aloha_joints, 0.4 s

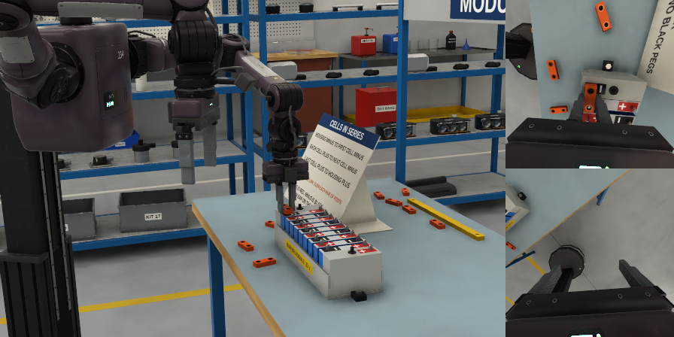R joints 152 55 -147 101 -84 30 121, 455 -379 365, 0 0 -100, 0 -100 0, 110. L joints 89 46 -109 96 -70 -3 79, 481 230 109, 0 0 -100, 87 49 0, 19. Torso joints 861. Base. Camera 808 -1437 638, -23 94 -24, 97 23 -3
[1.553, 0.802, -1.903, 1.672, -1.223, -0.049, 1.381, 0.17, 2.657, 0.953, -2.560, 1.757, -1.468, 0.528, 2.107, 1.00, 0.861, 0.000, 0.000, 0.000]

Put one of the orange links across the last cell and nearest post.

[1.544, 0.798, -1.905, 1.665, -1.215, -0.055, 1.378, 0.28, 2.656, 0.952, -2.560, 1.756, -1.467, 0.529, 2.107, 1.00, 0.861, 0.000, 0.000, 0.000]
